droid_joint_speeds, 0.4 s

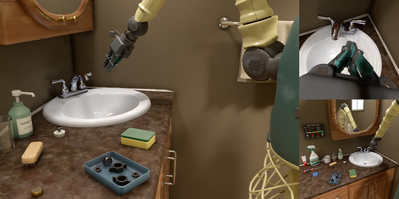R joints 169 14 -55 127 5 6 20, 429 -760 167, 34 -55 -76, -94 -24 -24, 0. Torso joints 507. Camera 1003 316 397, -57 -76 -31, -80 60 1

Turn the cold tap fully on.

[-0.02, 0.42, -0.12, -0.47, -0.17, 0.15, -0.14, 1.00, 0.000]
